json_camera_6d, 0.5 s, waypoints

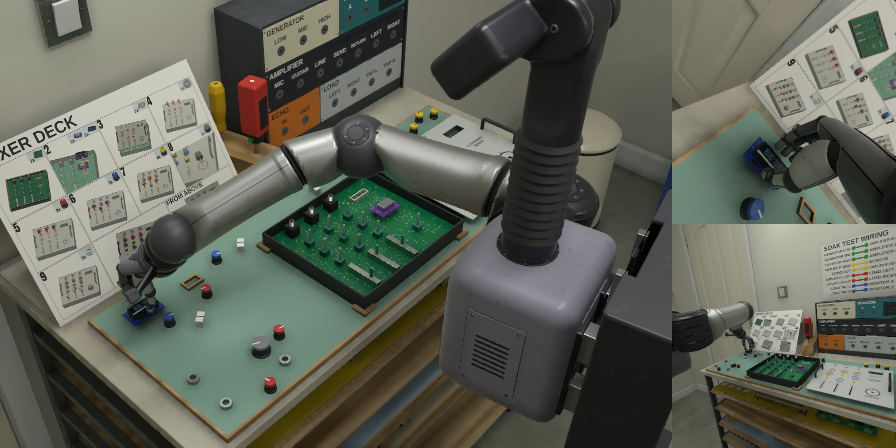R -311 123 1305, 0 77 64, -77 -41 50, 27, tips 13 20 105, 18 59 106, 4 59 105, -11 59 103. Base. Camera 970, 0 -77 -64
{"arm": {"position": [-0.311, 0.123, 1.305], "rotation": [-0.643, 0.489, -0.590, -0.766, -0.408, 0.497], "gripper": 0.027, "thumb": [0.013, 0.020, 0.105], "index": [0.018, 0.059, 0.106], "middle": [0.004, 0.059, 0.105], "ring": [-0.011, 0.059, 0.103]}, "base": [0.000, 0.000, 0.000]}

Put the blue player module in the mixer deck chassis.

{"arm": {"position": [-0.310, 0.131, 1.311], "rotation": [-0.643, 0.489, -0.590, -0.766, -0.408, 0.497], "gripper": 0.000, "thumb": [0.013, 0.029, 0.105], "index": [0.018, 0.052, 0.105], "middle": [0.004, 0.050, 0.105], "ring": [-0.011, 0.048, 0.103]}, "base": [0.000, 0.000, 0.000]}
